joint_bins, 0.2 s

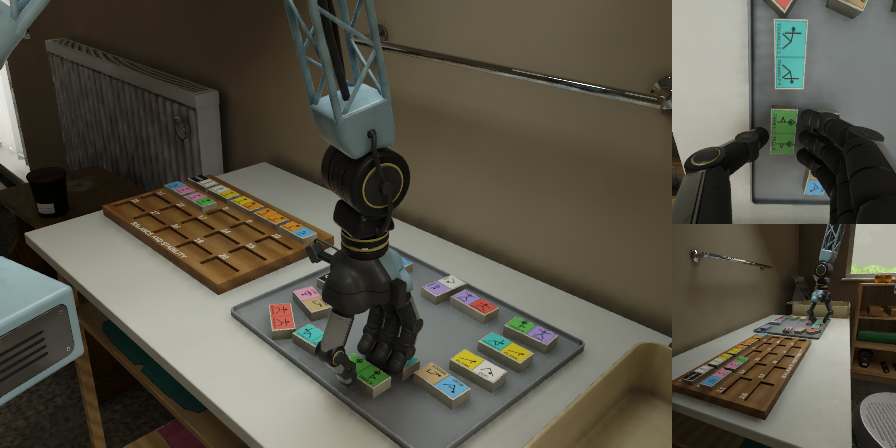R joints 31 38 1 128 -1 12 -16, 497 -259 801, 3 -2 -100, 97 -25 4, 39, tips 0 -33 176, 30 30 178, 0 30 178, -30 30 178. Torso joints 504. Camera -145 -607 1365, 76 47 -44, 53 -85 1

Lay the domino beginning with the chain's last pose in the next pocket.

128 130 128 128 128 126 128 66 128 128 128 128 128 128 128 128 128 128 128 128 128
